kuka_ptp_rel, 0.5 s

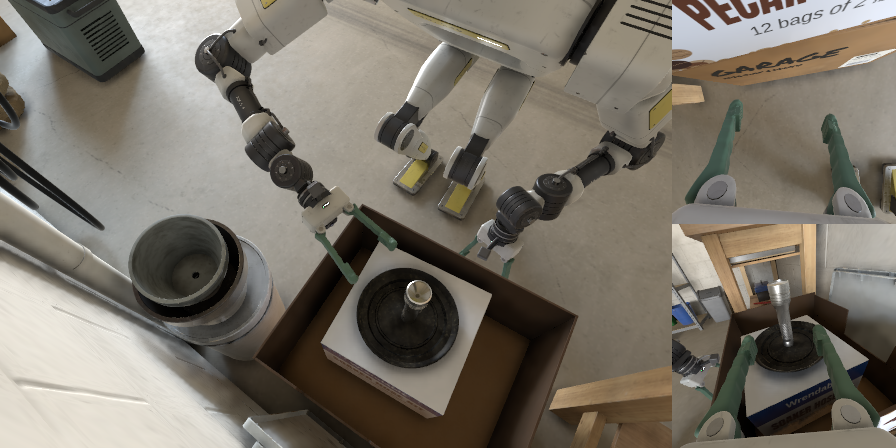R joints 106 33 -81 105 -10 3 -119, 665 88 605, 22 96 -17, 98 -22 0, 90. L joints 16 21 -12 132 -11 -81 16, 416 289 303, 30 5 -95, -30 -95 -14, 124. Torso joints 23. Camera 928 238 1311, -36 -32 -88, -59 81 -5

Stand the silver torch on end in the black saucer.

END
